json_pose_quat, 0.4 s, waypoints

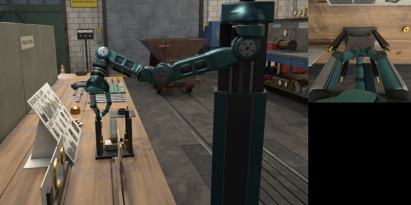R 182 -584 175, 0 2 -100, -99 16 1, 0, tips 0 -5 152, 5 3 151, -12 7 152. Base. Camera 1356 -102 517, -95 -20 -23, -20 98 -1
{"arm": {"position": [0.182, -0.584, 0.175], "rotation": [0.006, -0.647, 0.762, 0.011], "gripper": 0.000, "thumb": [0.000, -0.005, 0.152], "index": [0.005, 0.003, 0.151], "middle": [-0.012, 0.007, 0.152]}, "base": [0.000, 0.000, 0.000]}

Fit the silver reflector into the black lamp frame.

{"arm": {"position": [0.182, -0.584, 0.133], "rotation": [0.006, -0.648, 0.762, 0.010], "gripper": 0.039, "thumb": [0.000, 0.023, 0.130], "index": [-0.028, -0.016, 0.118], "middle": [0.025, -0.014, 0.120]}}
